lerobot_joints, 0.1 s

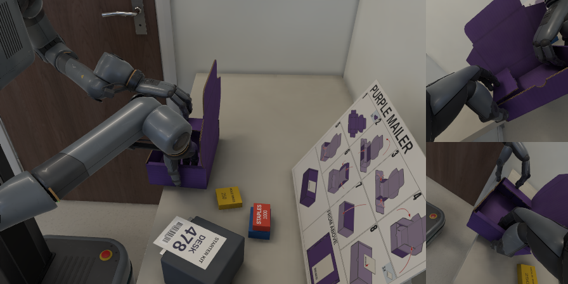R joints 28 32 -40 104 62 -76 -35, 496 -42 807, -1 -8 -100, 8 99 -9, 8, tips 17 36 122, 25 60 124, 6 60 124, -14 61 120. L joints -17 41 -36 130 -26 -48 63, 453 161 848, 37 -9 -92, -93 1 -38, 58, tips 17 -9 124, 27 -84 124, 6 -82 121, -16 -85 121. Torso joints 649. Base. Camera 647 -688 1394, -8 80 -59, 100 8 -2
{"right_j1.pos": 27.7, "right_j2.pos": 31.6, "right_j3.pos": -39.8, "right_j4.pos": 103.9, "right_j5.pos": 61.6, "right_j6.pos": -75.5, "right_j7.pos": -35.3, "right_grip.pos": 8, "right_thumb_x.pos": 16.5, "right_thumb_y.pos": 35.8, "right_thumb_z.pos": 122.3, "right_index_x.pos": 24.7, "right_index_y.pos": 60.2, "right_index_z.pos": 123.9, "right_middle_x.pos": 5.6, "right_middle_y.pos": 60.3, "right_middle_z.pos": 123.6, "right_ring_x.pos": -13.8, "right_ring_y.pos": 60.8, "right_ring_z.pos": 119.8, "left_j1.pos": -16.9, "left_j2.pos": 41.1, "left_j3.pos": -35.8, "left_j4.pos": 130.0, "left_j5.pos": -25.7, "left_j6.pos": -48.4, "left_j7.pos": 63.4, "left_grip.pos": 60, "left_thumb_x.pos": 16.6, "left_thumb_y.pos": -9.0, "left_thumb_z.pos": 123.6, "left_index_x.pos": 27.0, "left_index_y.pos": -84.4, "left_index_z.pos": 124.4, "left_middle_x.pos": 5.6, "left_middle_y.pos": -82.0, "left_middle_z.pos": 120.9, "left_ring_x.pos": -16.0, "left_ring_y.pos": -84.6, "left_ring_z.pos": 121.4, "t1.pos": 648.8, "forward.pos": 0.0, "left.pos": 0.0, "turn_left.pos": 0.0}

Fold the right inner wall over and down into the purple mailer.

{"right_j1.pos": 28.1, "right_j2.pos": 31.2, "right_j3.pos": -40.0, "right_j4.pos": 102.9, "right_j5.pos": 61.6, "right_j6.pos": -75.6, "right_j7.pos": -35.2, "right_grip.pos": 13, "right_thumb_x.pos": 16.5, "right_thumb_y.pos": 32.3, "right_thumb_z.pos": 121.8, "right_index_x.pos": 25.2, "right_index_y.pos": 64.6, "right_index_z.pos": 123.8, "right_middle_x.pos": 5.6, "right_middle_y.pos": 65.3, "right_middle_z.pos": 123.5, "right_ring_x.pos": -14.3, "right_ring_y.pos": 65.8, "right_ring_z.pos": 120.3, "left_j1.pos": -15.2, "left_j2.pos": 41.4, "left_j3.pos": -36.5, "left_j4.pos": 128.2, "left_j5.pos": -22.2, "left_j6.pos": -49.2, "left_j7.pos": 62.6, "left_grip.pos": 62, "left_thumb_x.pos": 16.7, "left_thumb_y.pos": -8.7, "left_thumb_z.pos": 123.6, "left_index_x.pos": 26.8, "left_index_y.pos": -84.4, "left_index_z.pos": 124.5, "left_middle_x.pos": 5.6, "left_middle_y.pos": -84.7, "left_middle_z.pos": 124.4, "left_ring_x.pos": -16.1, "left_ring_y.pos": -85.1, "left_ring_z.pos": 121.4, "t1.pos": 648.1, "forward.pos": 0.0, "left.pos": 0.0, "turn_left.pos": 0.0}
